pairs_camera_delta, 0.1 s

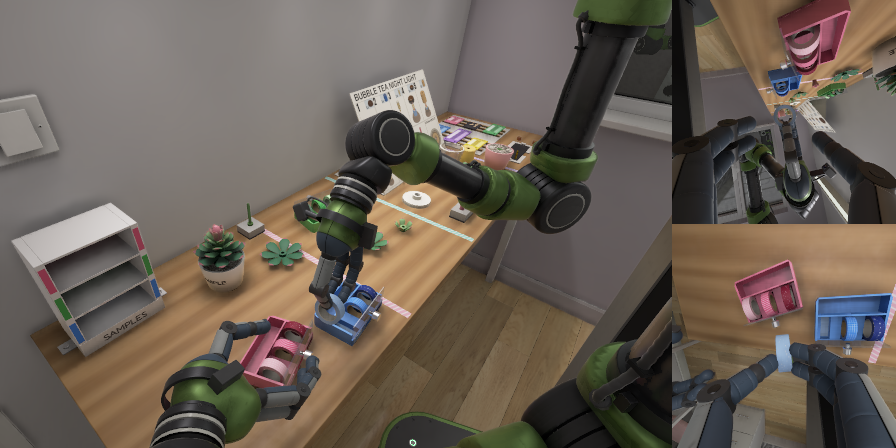R -6 108 550, -14 89 43, 49 -32 81, 11, tips 0 -14 144, 12 14 145, -12 14 146. L -67 158 461, 45 -12 89, -76 -58 31, 61, tips 0 40 146, 12 -38 147, -12 -38 146. Base. Camera 1354, 4 -81 -58

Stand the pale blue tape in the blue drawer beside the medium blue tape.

R: position x=+13 y=+0 z=+36 rotation rx=+8.0 ry=+5.4 rz=-5.7 grip=-11 thumb thumb_x=+0 thumb_y=+6 thumb_z=-2 index index_x=+0 index_y=-7 index_z=-2 middle middle_x=+0 middle_y=-8 middle_z=-3 | L: position x=-7 y=+2 z=-14 rotation rx=+0.0 ry=+0.0 rz=+0.1 grip=+1 thumb thumb_x=+0 thumb_y=+0 thumb_z=+0 index index_x=+0 index_y=-1 index_z=+0 middle middle_x=+0 middle_y=-1 middle_z=+0 | base forward=+0 left=+0 turn_left=+0.0
